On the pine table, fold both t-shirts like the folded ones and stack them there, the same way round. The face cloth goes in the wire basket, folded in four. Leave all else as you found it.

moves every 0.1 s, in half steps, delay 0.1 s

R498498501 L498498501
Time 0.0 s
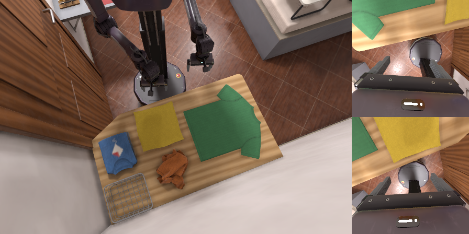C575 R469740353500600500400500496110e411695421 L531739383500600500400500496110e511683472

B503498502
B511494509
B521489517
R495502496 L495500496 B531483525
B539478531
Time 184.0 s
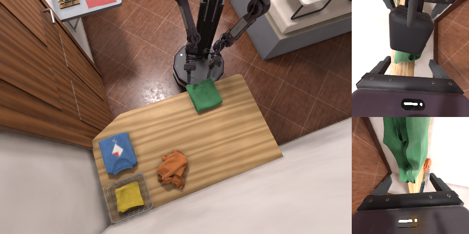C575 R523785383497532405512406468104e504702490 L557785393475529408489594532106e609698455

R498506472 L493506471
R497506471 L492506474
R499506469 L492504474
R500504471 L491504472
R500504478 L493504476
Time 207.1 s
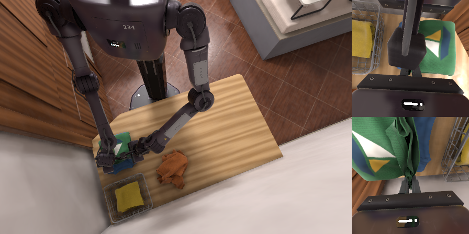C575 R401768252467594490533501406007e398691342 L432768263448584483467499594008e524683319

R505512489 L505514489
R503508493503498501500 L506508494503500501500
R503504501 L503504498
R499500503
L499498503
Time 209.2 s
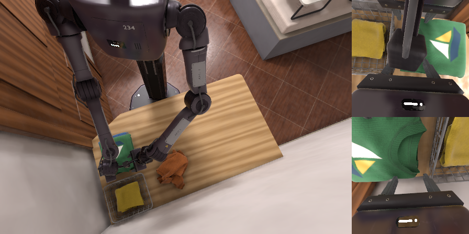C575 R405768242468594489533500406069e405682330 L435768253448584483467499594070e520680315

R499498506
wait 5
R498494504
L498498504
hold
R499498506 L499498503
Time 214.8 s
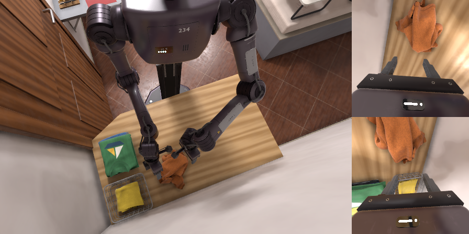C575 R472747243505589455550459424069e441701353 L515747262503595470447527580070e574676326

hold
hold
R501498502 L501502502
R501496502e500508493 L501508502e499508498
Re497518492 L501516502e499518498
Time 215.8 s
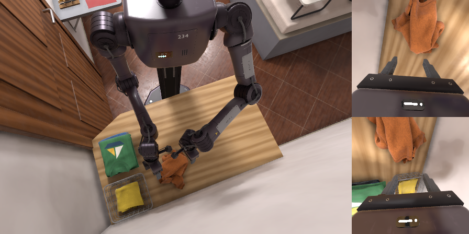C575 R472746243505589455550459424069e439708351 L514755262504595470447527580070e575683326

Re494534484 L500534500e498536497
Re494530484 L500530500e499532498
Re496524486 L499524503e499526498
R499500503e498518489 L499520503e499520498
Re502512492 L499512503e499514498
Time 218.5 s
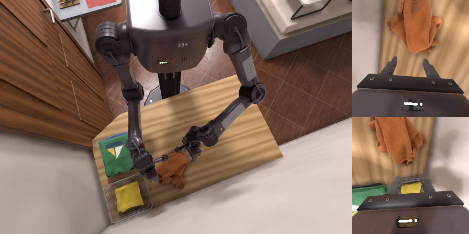C575 R470749238513595471542468415053e446716340 L516759264494593464456530584070e585692331

R496514491517506489494 L512478521494512506500
R496514491517506489500 L512478521494514506500
R497514492517504489500 L512478521493514504500
R498516494516504492500 L513478523493512504500
R498516494514504496500 L514478524493508504500
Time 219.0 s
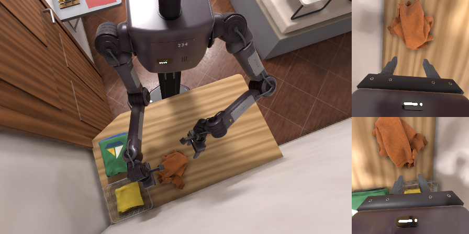C575 R469753235523596487535479409039e453712331 L520753269485590460466533588070e595689338

R498518494512502499500 L515478526493506504500
R498522494509500503500 L515478531493504504500
R498526494509500503500 L518478534493504504500
R498530494509500503500 L520476537492504506500
R499532496509500503500 L521478539492502506500
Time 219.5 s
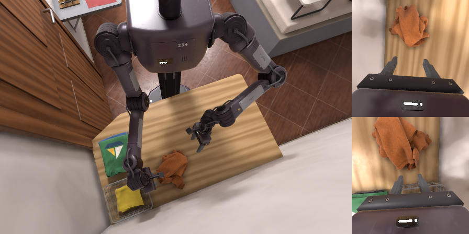C575 R469759233523597498534490406039e452708324 L524748277479587455469537587070e605684347

R499534496509500503500 L523478542492502506500
R499532496508500504500 L521480539493502504500
R499524498507500503500 L517484532495502503500
R497516499 L507490522497502502500
R498506501 L502496511
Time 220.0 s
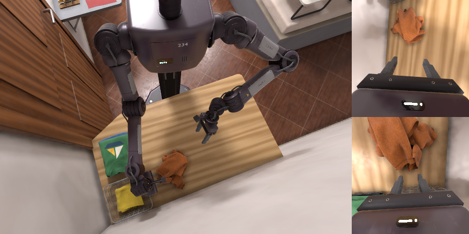C575 R470768231519598507534500406039e449703316 L530742287474583450469542585070e615676361

hold
L498498501
hold
R499500503500500500493
R499506503
R499512503
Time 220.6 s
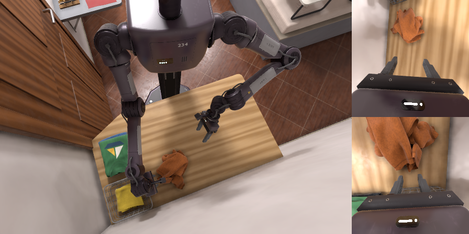C575 R470769231520598507534500406039e449703316 L531742288473582450469542585070e616675362

R501520504
R501522504
R501524504
R503524505
R503524505
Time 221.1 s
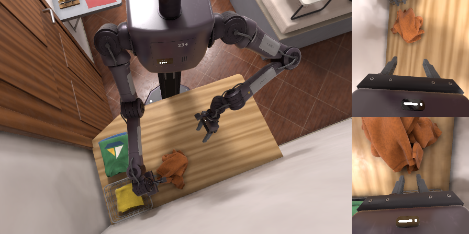C575 R470775231520598507534500406032e448703315 L531742288473582450469542585070e616675362

R502522503
R502522503
R505522504
R506522506
R506520506
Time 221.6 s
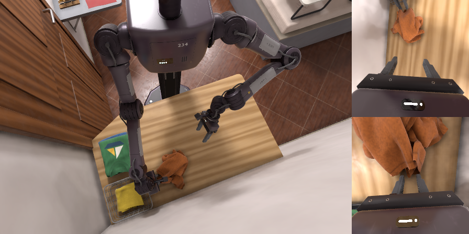C575 R472782231520598507534500406032e447701313 L531742288473582450469542585070e616675362

R506514506
R503506505
hold
R501498504
hold
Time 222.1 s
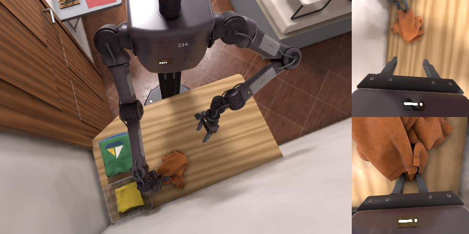C575 R473786232519598507534500406032e447700311 L531742288473582450469542585070e616675362

hold
R498498504500500500492
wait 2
R498496504
R498496504500500500492
hold
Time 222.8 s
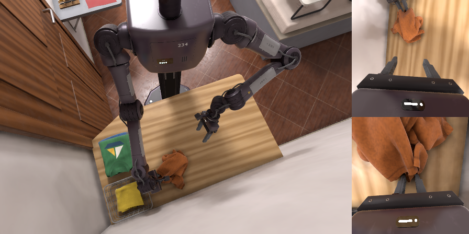C575 R473786232519598507534500406024e447700312 L531742288473582450469542585070e616675362

R498498504500500500497
hold
hold
hold
R498498504500500500493
hold
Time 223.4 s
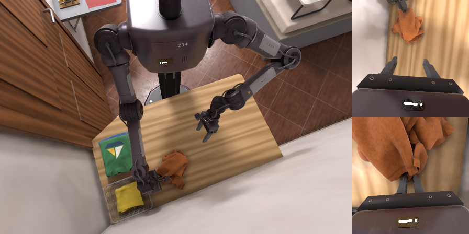C575 R473786232519598507534500406016e447700312 L531742288473582450469542585070e616675362

R498496504499500498497
hold
R499498506500500500497
R499498503
hold
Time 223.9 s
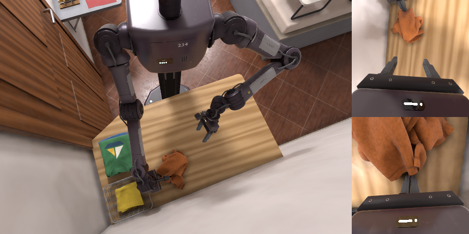C575 R473786233520598507534500406002e447700312 L531742288473582450469542585070e616675362

hold
hold
R498496504
R498488504e497484492 L498490501e499490496
R498474504e496468491 L498474501e499474496
R498458504e497456492 L498460504e499462496
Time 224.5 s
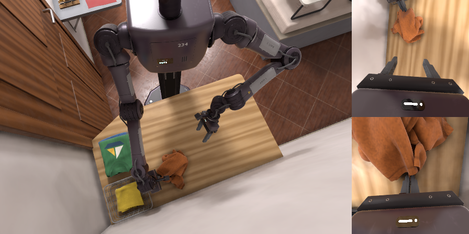C575 R473785233519598507534500406002e447700312 L531741288473582450469542585070e616674362

R498448504e501456497 L498450504e499458496
R498446504e502456499 L499448503e499458496
R499452503e501454494 L498452501e499460496
R499458503e500452493 L498458501e498462497
R499460503e499452491 L498460501e498464497
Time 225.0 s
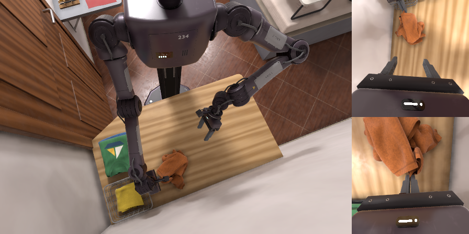C575 R473772232519598507534500406002e447689313 L531728288473582450469542585070e616662362

R498458504e498454494 L498460501e498464497
R498458504e498454494 L498460501e498462497
R498464504e499450488 L497466502e499464498
R498478504e499452484 L498478504e497470499
R498490504 L499492503
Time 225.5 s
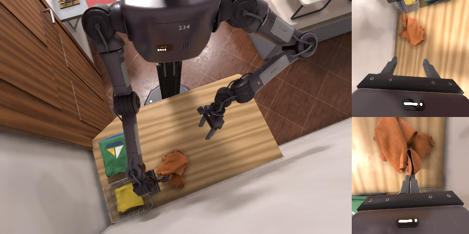C575 R473762232519598507534500406002e447678313 L531718288473582450469542585070e616651362

hold
hold
hold
hold
hold
B498502500
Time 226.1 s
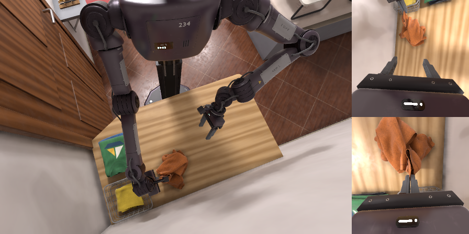C575 R473761232519598507534500406002e447676312 L531717288473582450469542585070e616649362

B492509500
B483518500
B474526500
B467533501
B461539501
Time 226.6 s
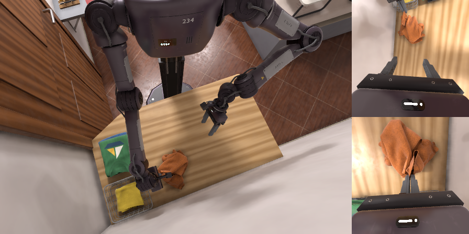C575 R478762239520598507534500406002e453676320 L536717295474582450470542586070e622649370

B458543500
B456545500
L498500497 B457544500
B460541500
B464537500
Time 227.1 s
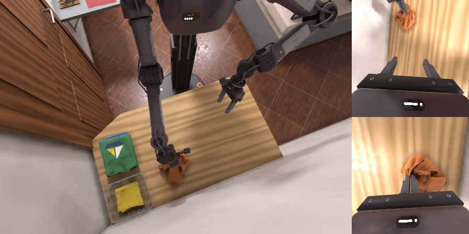C575 R500761266519598507534500406002e473676345 L558717322473582450469542585070e642649396

B469531500
B476524500
B485516500
B493507500
hold
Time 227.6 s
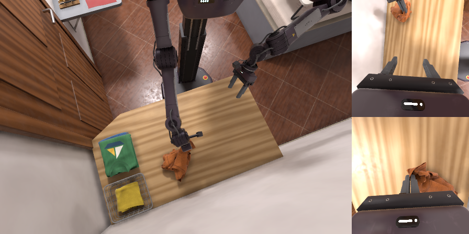C575 R514760284519598507534500406002e487675362 L571717339473582449469542585070e656650412

hold
hold
hold
hold
hold
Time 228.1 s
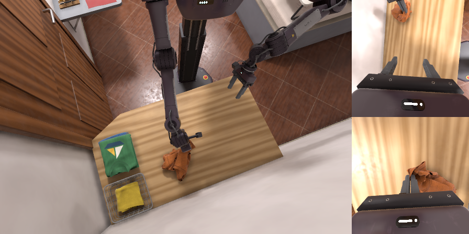C575 R513761283520598507534500406002e487676363 L570717338473582450469542585070e656649413

hold
hold
hold
hold
hold
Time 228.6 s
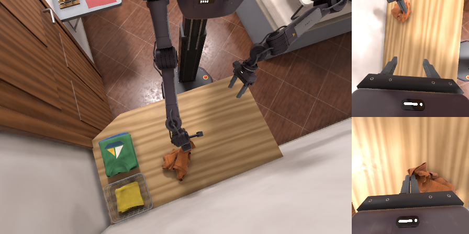C575 R513761283519598507534500406002e487675363 L571717339473582450469542585070e656649413

hold
Re494490487
Re488484482
Re484480477
R497496502e487482480
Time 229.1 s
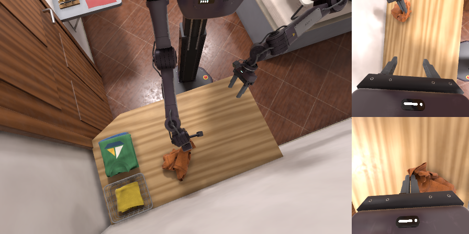C575 R514761284519598507534500406002e486675362 L571717339473582450469542585070e656649413

R496484501496500498500e489500498 L497500502499498503500
R494468499491500497500e491518518 L496502501497496507500
R493450497486500493500 L493504500498496511500
R491438494482500491500 L490504499497494514500
R490434492480500492500 L489504498496492515500
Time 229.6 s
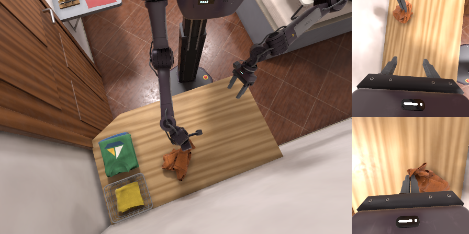C575 R513755282522598500534493406002e483678366 L570718339470580448465541584070e657649415

R490434492480500492500 L491506497497494517500
R492434491478500493500 L492506496495494518500
R493434493478500493500 L491506497494492516500
R496432493480500492500 L489504498496492515500
R496434493480500492500 L489504498496494515500
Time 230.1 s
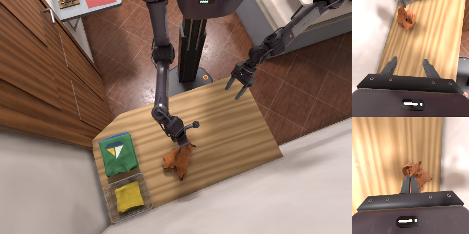C575 R510737280529594481533471410002e484685375 L568719337462573443453538580070e657650419

R498434494480502492500 L488504496496494515500
R501434494481502493500 L489504495496494515500
R501432494481504493500 L491504497496494515500
R501432494482506495500 L491504497497494514500
R504434495484506494500 L489504498497494514500
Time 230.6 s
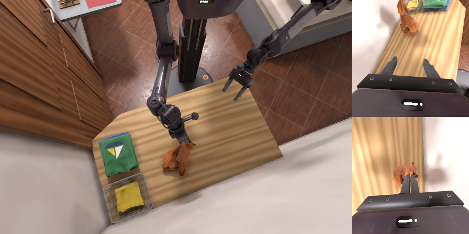C575 R510718277534586463528453416002e489687380 L566721336456565438443534575070e657652421

R504434495484506494500 L489504498497492514500
R502432496482506495500 L488504496496492512500
R505432497483506497500 L488504496494494513500
R505432497485506496500e488502496 L489504498496494515500
R505432497484506494500e485502496 L491504497497494514500
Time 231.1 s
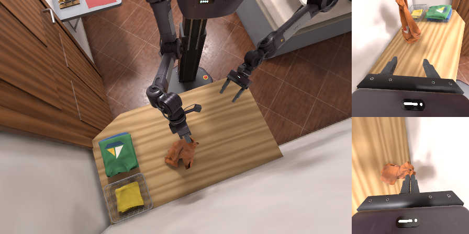C575 R512700276535578448521440423002e493687382 L563722334452557433435528570070e655655422

R503432498482506495500e493502500 L489504498497494514500
R505432497482506495500 L489504498496494512500
R506432498484506494500 L490504499496494512500
R504432499484506494500 L489504498497494514500
R504432499483504497500 L489502498497494514500
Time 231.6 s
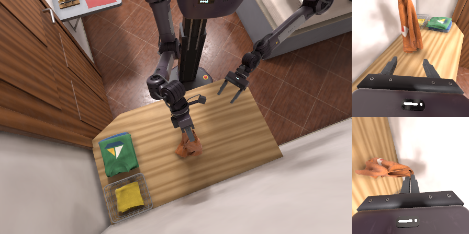C575 R514682274534567435514428432002e492687382 L561724333449548429428521566070e653659423

R504432499483502499500 L490502499496494512500
R504432499481500501500 L490504499496494512500
R504434499482502502500 L490504499496494512500
R506434501484502501500 L488502501497494514500
R507432503483500499500 L490502499497494514500
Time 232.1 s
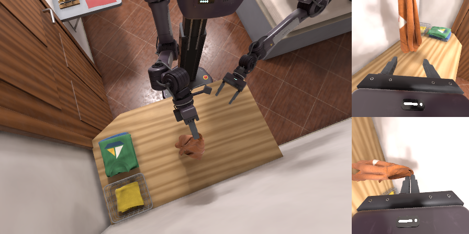C575 R516663273533556424512418445002e488687379 L558725332448539424422513561070e650664424

R507432503483500499500 L492502498496494512500
R507432503484500501500 L492504498496494512500
R507432503484502501500 L490502499496494512500
R508434502483502499500 L491502501496494512500
R506446501486500500500 L493502500498494511500
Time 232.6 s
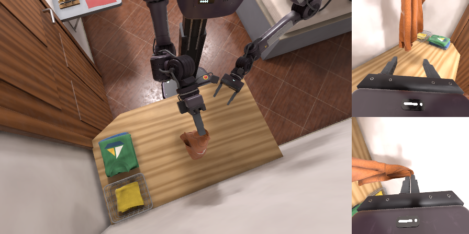C575 R519645273532544416512410458002e485684374 L556726331448531420417505556070e646669426

R502460503488500501500 L493500500498496508500
R501478504
hold
L499500503
hold
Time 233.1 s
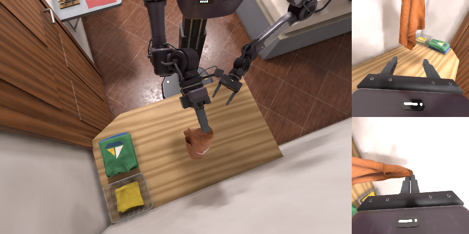C575 R520636273531537413512407465002e480683371 L555726331448526418415500553070e644671426

hold
hold
R497498502
R497498502
R497498502
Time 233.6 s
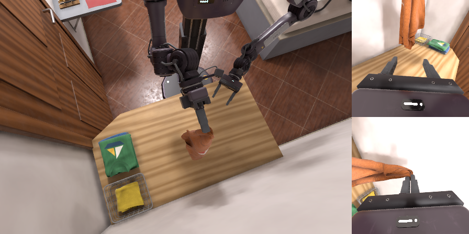C575 R520637273531537413512407465002e480683371 L555727331448526418416500554070e644671426

hold
hold
hold
hold
hold
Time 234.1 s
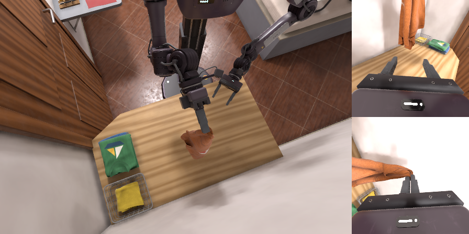C575 R520637273531537413512407465002e480683371 L555727331448526418416500554070e644671426

hold
hold
hold
hold
hold
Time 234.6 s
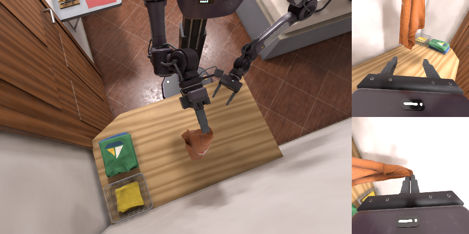C575 R520637273531537413512407465002e480683371 L555727331448526418416500554070e644671426

hold
hold
hold
hold
hold
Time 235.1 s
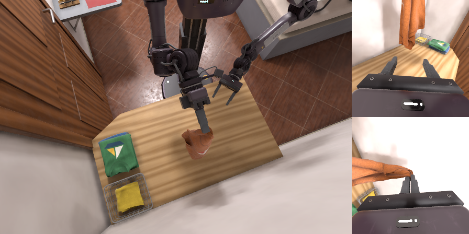C575 R520637273531537413512407465002e480683371 L555727331448526418416500554070e644671426

hold
hold
hold
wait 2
Re488496493
Re469488482
